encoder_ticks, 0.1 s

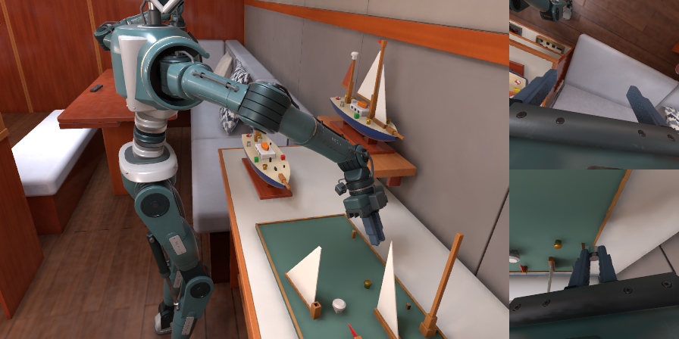R joints 90 72 -122 85 57 -59 101, 449 -583 90, 17 -47 -86, 94 34 0, 14. L joints 89 122 -59 130 -69 111 -168, 174 458 360, 1 -1 -100, 0 100 -1, 110. Torso joints 483. Base. Camera -107 -1139 629, 33 83 -44, 93 -36 2
3072,2872,660,3020,2700,1375,3202,14,3056,3442,1372,3532,1266,3310,139,110,483,0,0,2048

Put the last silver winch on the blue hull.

3084,2878,666,3137,2644,1375,3160,0,3056,3443,1371,3533,1265,3309,139,110,484,0,0,2048
